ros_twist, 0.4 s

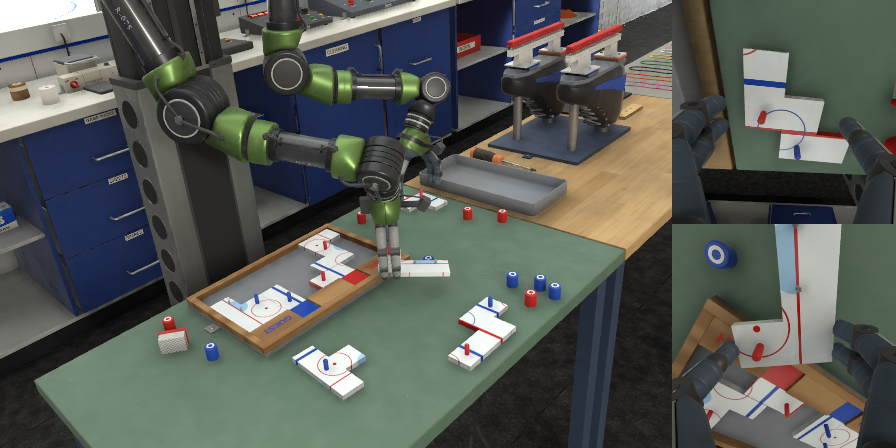R 438 70 64, 1 0 -100, 69 -73 1, 83, tips 0 -50 145, 12 51 147, -12 50 146. L 253 383 49, 1 2 -100, -6 -100 -2, 104, tips 0 61 146, 12 -60 147, -12 -60 147. Base. Camera 1170 -701 693, -67 59 -46, 70 71 -10

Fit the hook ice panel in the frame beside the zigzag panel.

right_twist: {linear: {x: -0.059, y: 0.062, z: 0.016}, angular: {x: 0.02, y: -0.21, z: 2.02}}
right_gripper: {position: 0.068}
right_thumb: {thumb_x: 0.000, thumb_y: 0.000, thumb_z: 0.000}
right_index: {index_x: 0.000, index_y: 0.000, index_z: 0.000}
right_middle: {middle_x: 0.000, middle_y: 0.000, middle_z: 0.000}
left_twist: {linear: {x: 0.000, y: 0.000, z: 0.000}, angular: {x: 0.00, y: 0.00, z: 0.00}}
left_gripper: {position: 0.104}
left_thumb: {thumb_x: 0.000, thumb_y: 0.000, thumb_z: 0.000}
left_index: {index_x: 0.000, index_y: 0.000, index_z: 0.000}
left_middle: {middle_x: 0.000, middle_y: 0.000, middle_z: 0.000}
cmd_vel: {linear: {x: 0.000, y: 0.000}, angular: {z: 0.000}}
